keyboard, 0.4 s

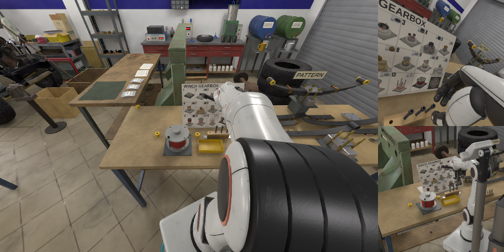R 227 499 566, 5 100 6, 65 -8 75, 20, tips 21 46 177, 34 87 178, 9 88 178, -14 57 94, -30 55 84. Base. Camera 650, 0 69 73, 100 0 0

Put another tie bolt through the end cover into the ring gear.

> d18 f1 w5 x1
